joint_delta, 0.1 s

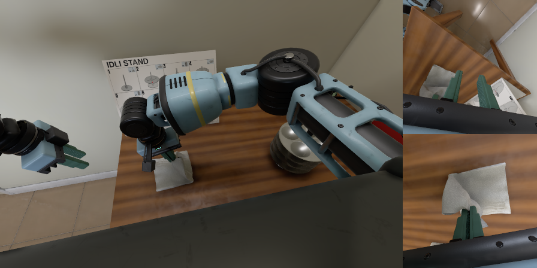R joints 109 -1 -105 87 89 -88 85, 419 34 97, 0 -21 -98, -6 98 -21, 3. L joints 108 69 -91 124 90 -73 -12, 418 271 173, 11 -23 -97, 91 41 1, 29. Torso joints 455. Base. Camera 156 -14 562, 58 -12 -80, -20 -98 0

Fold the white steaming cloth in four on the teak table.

R484449489440499489493502 L498500499499499502499500 T501
